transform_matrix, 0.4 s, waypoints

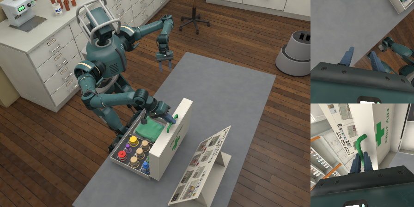R 687 -328 336, 64 21 -74, -76 1 -65, 10. L 387 152 184, 18 -26 -95, -82 -57 0, 49. Base. Camera 1072 -1016 1343, -38 55 -74, 87 49 -8
right matrix: 0.122 -0.762 0.636 0.687 -0.979 0.015 0.205 -0.328 -0.166 -0.648 -0.744 0.336; gripper: 0.010
left matrix: 0.536 -0.825 0.181 0.387 -0.784 -0.565 -0.256 0.152 0.314 -0.005 -0.950 0.184; gripper: 0.049
base: 0.000 0.000 0.000

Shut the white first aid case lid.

right matrix: 0.139 -0.752 0.644 0.646 -0.972 0.021 0.235 -0.328 -0.190 -0.659 -0.728 0.342; gripper: 0.009
